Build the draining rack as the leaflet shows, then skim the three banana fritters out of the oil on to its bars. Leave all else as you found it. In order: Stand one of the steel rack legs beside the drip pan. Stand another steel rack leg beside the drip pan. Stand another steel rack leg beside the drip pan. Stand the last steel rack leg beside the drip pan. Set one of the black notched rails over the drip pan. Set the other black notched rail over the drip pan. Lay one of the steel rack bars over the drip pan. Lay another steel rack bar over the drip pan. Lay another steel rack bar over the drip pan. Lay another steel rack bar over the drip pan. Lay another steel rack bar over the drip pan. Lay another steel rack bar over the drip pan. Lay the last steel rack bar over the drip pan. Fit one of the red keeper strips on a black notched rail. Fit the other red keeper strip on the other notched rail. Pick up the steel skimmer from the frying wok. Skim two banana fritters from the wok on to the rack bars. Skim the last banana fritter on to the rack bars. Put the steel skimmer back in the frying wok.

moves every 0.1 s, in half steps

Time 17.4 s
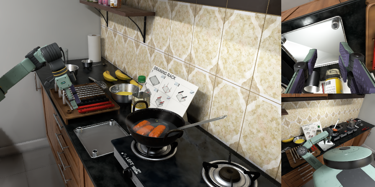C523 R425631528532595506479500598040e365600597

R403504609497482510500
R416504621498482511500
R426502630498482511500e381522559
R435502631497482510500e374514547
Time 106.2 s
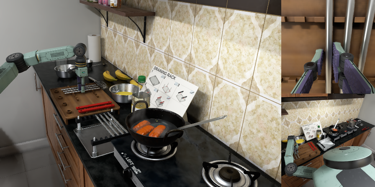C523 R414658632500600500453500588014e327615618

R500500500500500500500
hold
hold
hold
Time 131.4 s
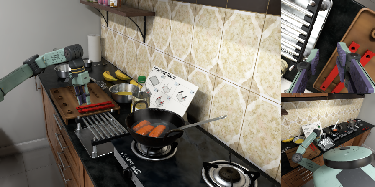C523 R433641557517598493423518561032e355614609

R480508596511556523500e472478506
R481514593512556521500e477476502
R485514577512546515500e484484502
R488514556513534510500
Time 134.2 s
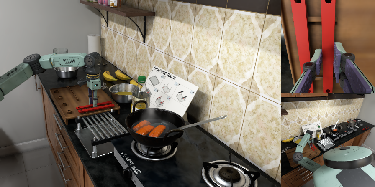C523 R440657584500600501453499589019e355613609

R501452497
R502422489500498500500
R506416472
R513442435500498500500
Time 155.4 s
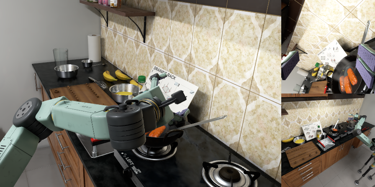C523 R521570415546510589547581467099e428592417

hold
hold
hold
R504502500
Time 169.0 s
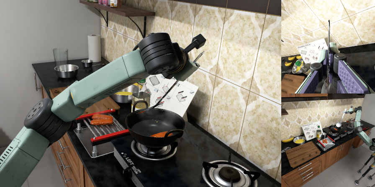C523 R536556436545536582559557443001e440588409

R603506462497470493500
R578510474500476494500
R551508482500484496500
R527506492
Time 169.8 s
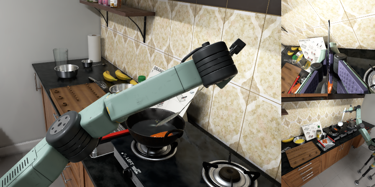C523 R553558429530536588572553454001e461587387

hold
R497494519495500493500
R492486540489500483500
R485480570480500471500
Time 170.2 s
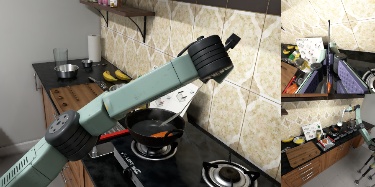C523 R552556434533538586576544452001e460586388

R479484590477500464500
R481508589481500467500
R484536575485500474500e470536572
R487550550490500485500
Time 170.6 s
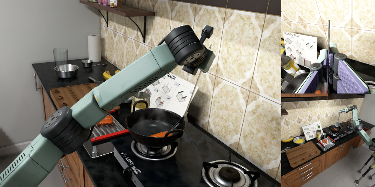C523 R549559451542541581583519447001e453590399

R491550527495500493500
R495544509500498500500
R498544501501498504500
R507544495506500510500
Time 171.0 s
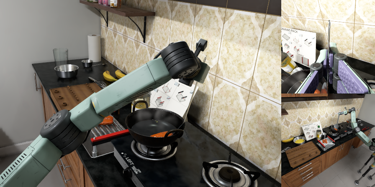C523 R548569453542541581583519448001e449596408

R515546488509500518500
R519542484512500521500
R524538480512500521500
R527542476515500526500
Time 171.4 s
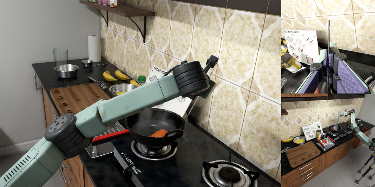C523 R552578450536539585579536450001e452599407

R530550473519500531500
R531558475522500534500
R526560479522500534500
R516560487519500531500
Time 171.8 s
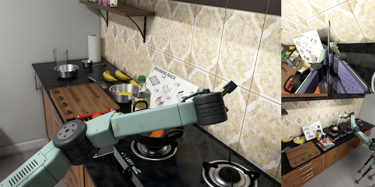C523 R558589445527533590567561458001e458602404

R510560492516502530500
R504560499515500528500
R499554503514500525500
R494550502513500523500
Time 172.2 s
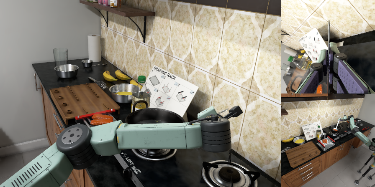C523 R558601445521528594554577465001e460606404

R491542506512500519500
R491534506511500517500
R491528506510500515500
R491524506508500516500
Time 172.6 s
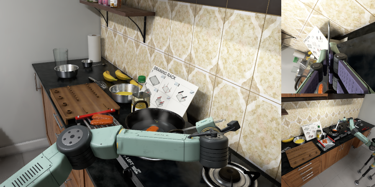C523 R557608446518522596544585472001e458608407

R490524506508500516500
R493518505510500515500
R494510502510500513500
R498494501506500510500
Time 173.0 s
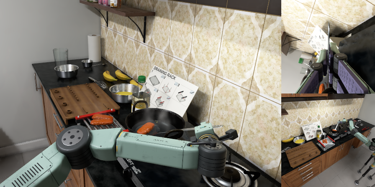C523 R555611447516518597535591477001e458608408

R499480498503500507500
R501466497
R503456497503500503500
R504446499505500507500
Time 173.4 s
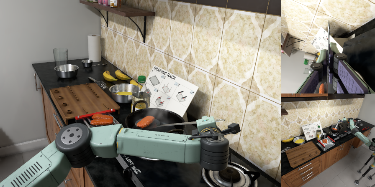C523 R556604446516517597533592478001e458606406

R506440498508500510500
R505438496509500512500
R506444493508500510500
R505452496506500509500
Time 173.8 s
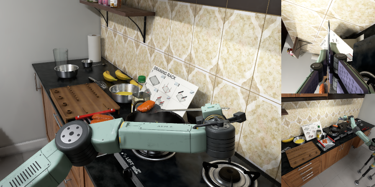C523 R557592446514514598527595483001e460601401

R504468499505500507500
R500482500504500505500
hold
hold
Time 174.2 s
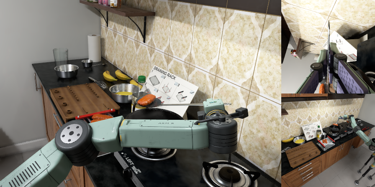C523 R557589446514513598525596484001e461599399

hold
hold
R481494497501506502500e473496525
R459486494500514500500
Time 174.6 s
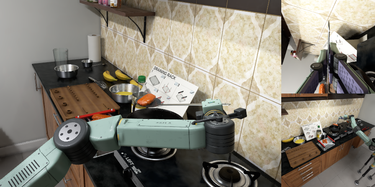C523 R555589445517513598524596483001e459599401

R427478494500522500500
R403476493498528501500e365474578
R381478493497532499500e348504589
R372484496497534499500e337524583
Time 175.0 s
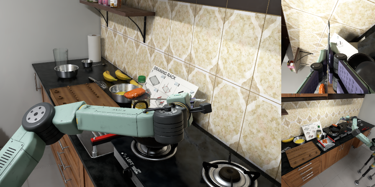C523 R535584443538514592522595477001e434596417

R363496502497534499500
R361508503497534499500
R366524503497534499500
R371538505498534501500
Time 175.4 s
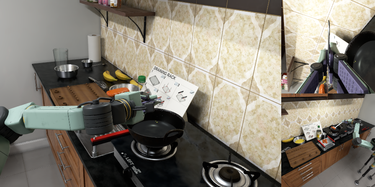C523 R507587443560515579516594470001e397606429

R384554505498532501500e331594502
R392564504498532501500e337606484
R412566500498528501500e369602474
R433560498500522500500e402592470
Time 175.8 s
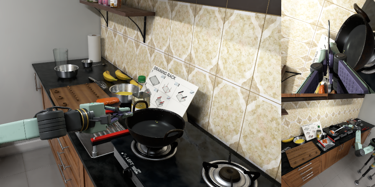C523 R487600444575516564510593466001e365627427

R456546498500516500500
R470534499500510500500
R483516500501506502500
R494506500
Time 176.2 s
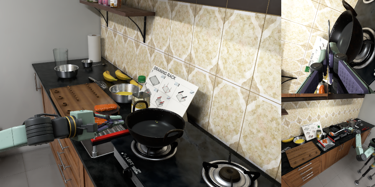C523 R482606444579516559507593465001e354638423

hold
hold
hold
R498504505495500498500
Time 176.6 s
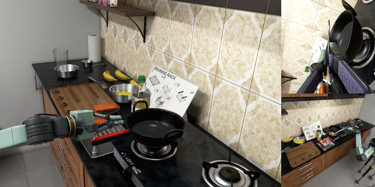C523 R482606444579516559507593465001e354638423

R495510510485500495500
R492514518481500495500
R492514523479498495500
R491512527474498495500
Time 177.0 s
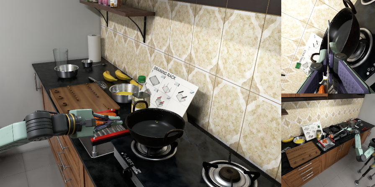C523 R480609448580522556511586450001e354641422

R491510531472500494500
R489504539471500492500
R488498546469500491500
R490482540472500494500
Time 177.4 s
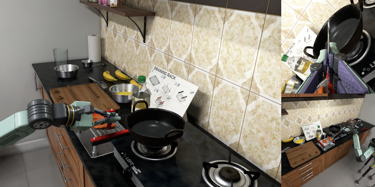C523 R478609456582530550515572432001e354644422

R493470531477500496500
R497468510486498497500
R502478493492498497500
R503484481495500498500
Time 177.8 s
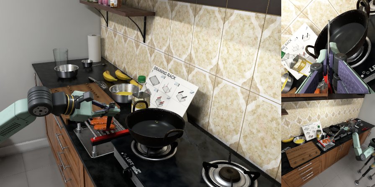C523 R478604457582533547518563425001e356640424

R504486477497500499500
R507486474
R509482469
R510468464504500500500
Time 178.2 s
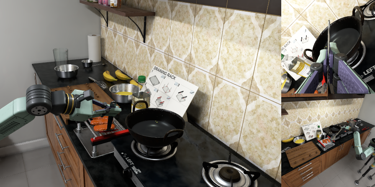C523 R479601452582533547518563424001e357636424

R508454460509502501500
R507454463510502503500
R507466474507500502500
R504484488504500500500
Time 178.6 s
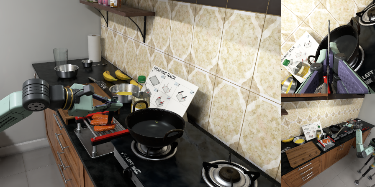C523 R481592445582532548517567427001e359628424

hold
hold
R500500500
R504496499
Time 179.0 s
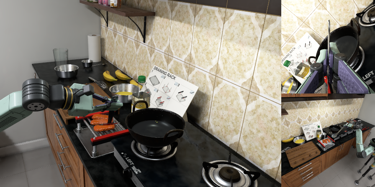C523 R481592445582531548517567428001e359628424

R514476499503494501500
R530452499503486501500
R549430498504480499500
R563420501506476498500
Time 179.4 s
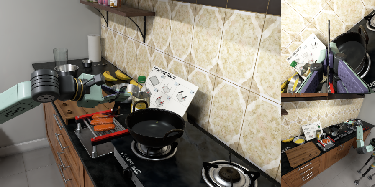C523 R488582445577531556524568431001e366616425

R575422501508474499500
R585432499510472498500e618420501
R596446499512470497500e651458512
R605460500514468497500e670484511
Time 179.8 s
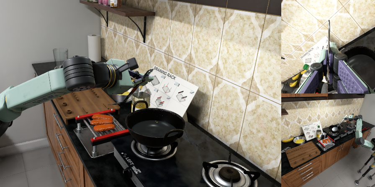C523 R506569445563527573537572441001e389599425

R608474501514468499500e668492496
R608486501514470499500e648482477
R611498504513470499500e641488466
R611508504513472501500e640498458
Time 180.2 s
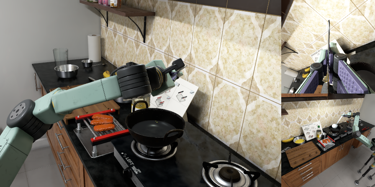C523 R528566446546520586549576456001e421596421

R610518506513472501500e632504448
R607526510514472503500
R606532512514472503500
R598540513514474503500
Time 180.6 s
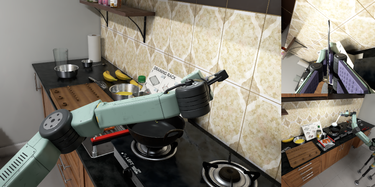C523 R550571448527513595555579474001e448596408

R577560511510480503500
R552580507508488503500
R526592505505494502500
R510594503e500532522
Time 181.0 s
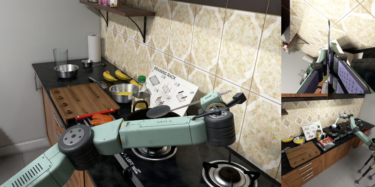C523 R559587449519509598556581482001e462604401

R503590501e489516521
R499584503e490514519
R498566501e494514513
R500546500
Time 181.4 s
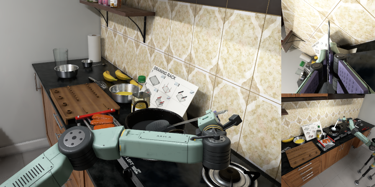C523 R559602449519509598556581482001e460607405

R500528500
R500520500e500498500
R500512500e500498500
Re500498500
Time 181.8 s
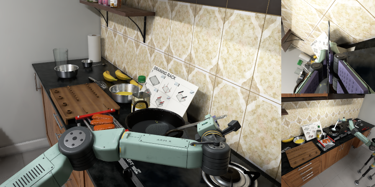C523 R559606449519509598556581482001e459608406

hold
R500500500
R500500500500500500524
hold
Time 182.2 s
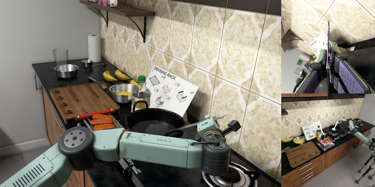C523 R559606449519509598556581482004e459608406

hold
hold
hold
hold
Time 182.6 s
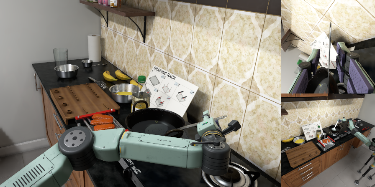C523 R559606449519509598556581482030e459608406

R499500496
R495498476
R491494450
R486484422
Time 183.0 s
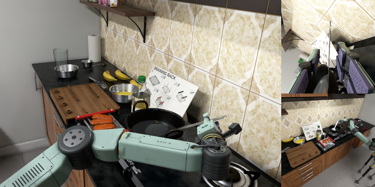C523 R558605443519509598556581482030e459607406

R483476406500500500530
R482466400
R483458401
R486464422
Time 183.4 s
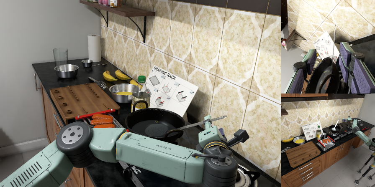C523 R554598422519509598556581482046e461602401

R490474446
R494488474498498501500
hold
hold
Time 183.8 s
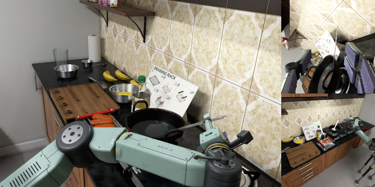C523 R553595417519510598555581481060e462599398

hold
hold
hold
hold
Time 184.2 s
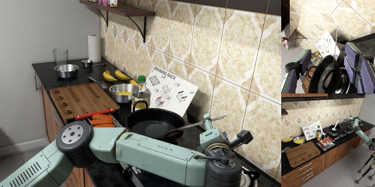C523 R553595418518510598555581482060e462599398

hold
hold
hold
hold
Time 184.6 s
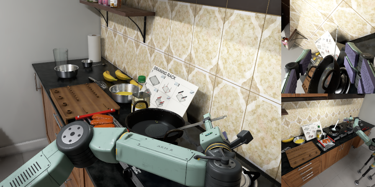C523 R553595418518510598555581482060e462599398

hold
hold
hold
hold
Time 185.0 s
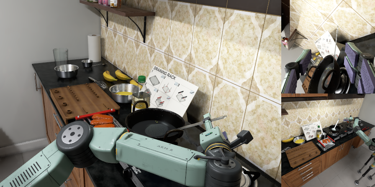C523 R553595418518510598555581482060e462599398

hold
hold
hold
hold
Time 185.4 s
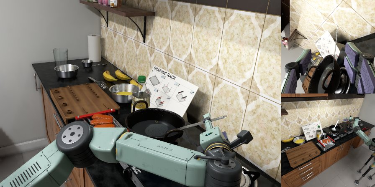C523 R553595418518510598555581482060e462599398

done
